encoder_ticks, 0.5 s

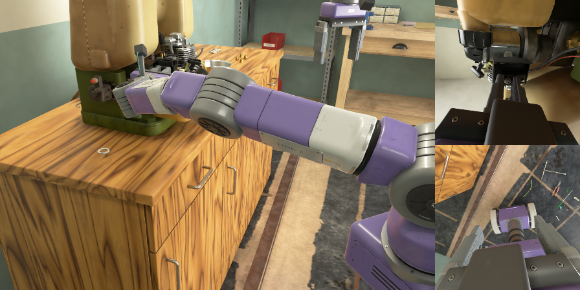R joints -30 33 3 73 -18 85 35, 458 3 1114, 0 0 -100, 0 -100 0, 94. L joints 40 63 29 42 59 51 63, 732 364 1041, 84 -55 0, 55 83 8, 16. Torso joints 178. Camera -249 623 1315, 82 -36 -44, -39 -92 1
1708,2426,2077,2876,1839,3019,2452,94,2501,2764,2373,2531,2721,2630,2760,16,178

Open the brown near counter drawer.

1709,2426,2077,2876,1839,3019,2451,94,2476,2758,2302,2523,2784,2653,3485,16,178
